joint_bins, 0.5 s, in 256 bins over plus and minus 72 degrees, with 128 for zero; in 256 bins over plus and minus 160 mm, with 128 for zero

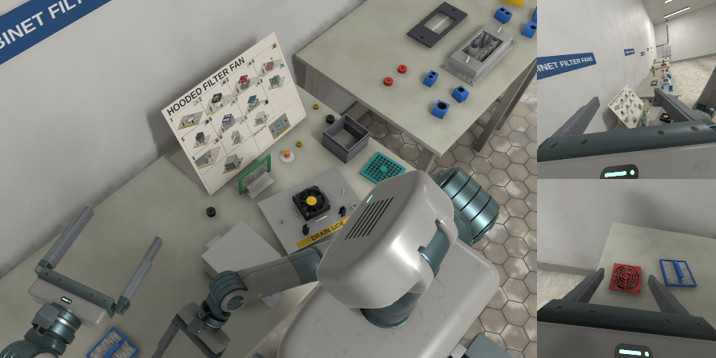R joints 17 6 -64 106 -143 60 -24, 339 249 53, 0 77 -64, 100 0 0, 102. L joints 14 45 2 137 -80 53 -28, 478 155 478, 37 -93 -7, -93 -36 -9, 128. Torso joints 923. Camera 16 247 1273, 37 -37 -85, -72 -70 -1

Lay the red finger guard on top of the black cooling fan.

127 125 127 120 126 123 126 203 128 128 128 128 128 128 128 255 128
